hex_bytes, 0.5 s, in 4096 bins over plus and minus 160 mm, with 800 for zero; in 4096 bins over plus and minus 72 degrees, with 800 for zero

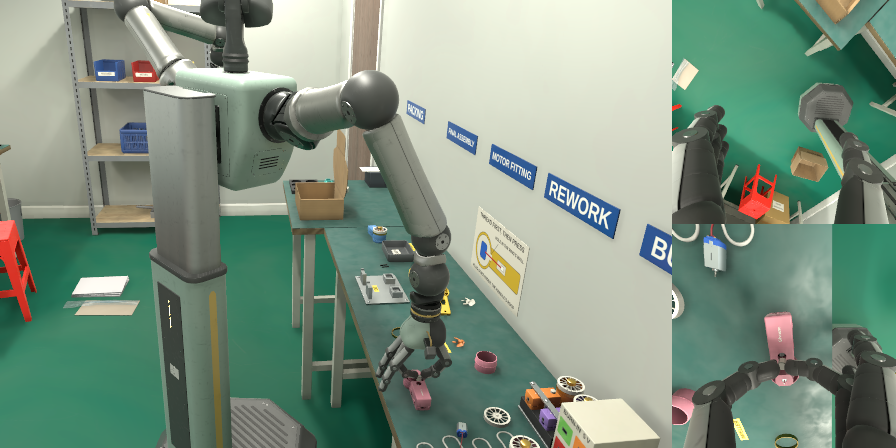R 197 683 927, 0 100 -1, -100 0 -7, 4, tips 0 -14 129, 23 78 145, 0 8 131, -23 77 145. L -388 351 1910, 0 100 0, 71 0 -71, 126, tips 0 76 145, 23 -74 147, 0 -74 147, -23 -74 147. Base. Camera 727, 1 35 94, 100 -4 0

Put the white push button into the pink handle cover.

7FF803898800800800FF08008008008008008008008008008008008007FD7FC801800800800000800800800800800800800800800800800800800800800
